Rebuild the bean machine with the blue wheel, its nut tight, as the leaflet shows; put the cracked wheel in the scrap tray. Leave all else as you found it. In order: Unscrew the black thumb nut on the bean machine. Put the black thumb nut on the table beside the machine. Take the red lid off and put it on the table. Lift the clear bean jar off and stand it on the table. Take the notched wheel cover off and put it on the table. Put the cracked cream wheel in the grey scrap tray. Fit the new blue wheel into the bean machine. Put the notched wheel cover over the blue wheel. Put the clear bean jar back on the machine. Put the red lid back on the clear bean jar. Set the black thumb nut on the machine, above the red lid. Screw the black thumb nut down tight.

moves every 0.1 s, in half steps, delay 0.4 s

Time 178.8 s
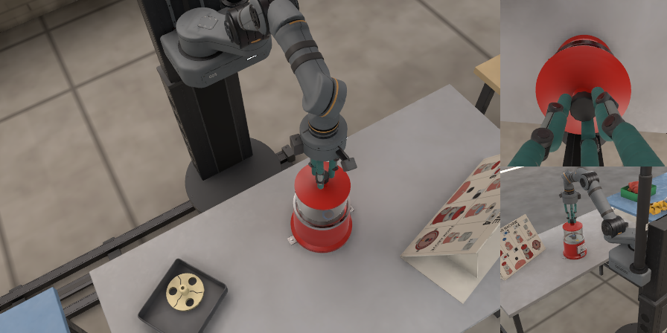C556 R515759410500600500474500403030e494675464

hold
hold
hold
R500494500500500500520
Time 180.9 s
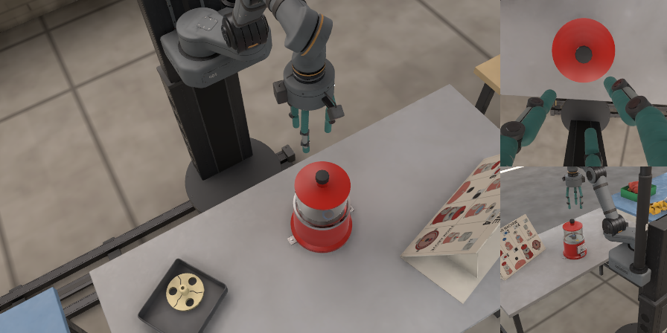C556 R509728420500600500472500404070e486662474

hold
hold
hold
hold
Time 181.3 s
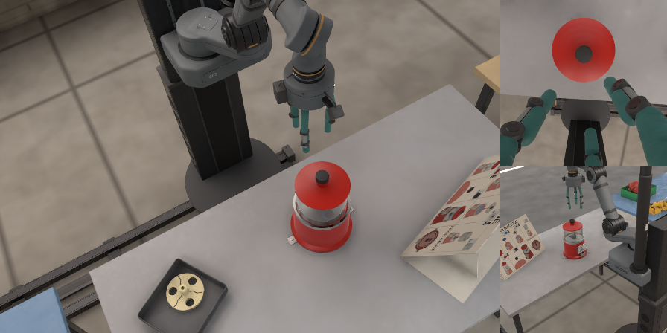C556 R509728420500600500472500404070e486662474

hold
hold
hold
hold
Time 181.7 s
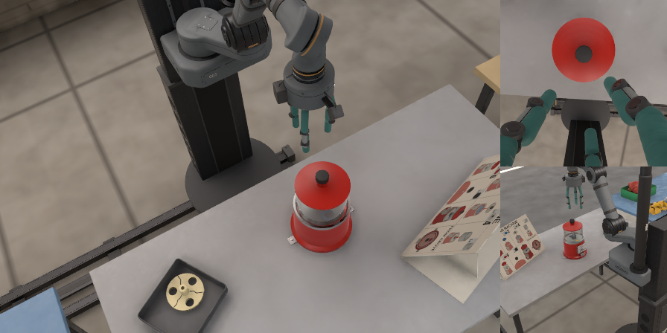C556 R509728420500600500472500404070e486662474

hold
hold
hold
hold
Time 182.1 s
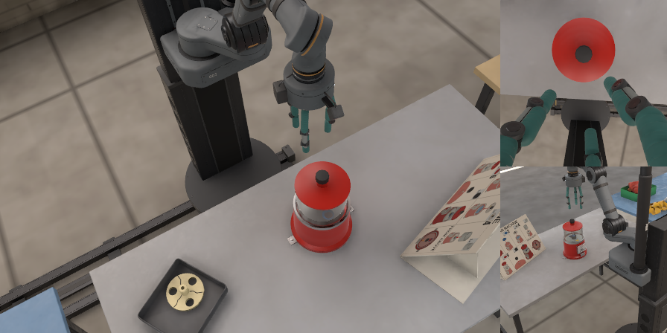C556 R509728420500600500472500404070e486662474

done
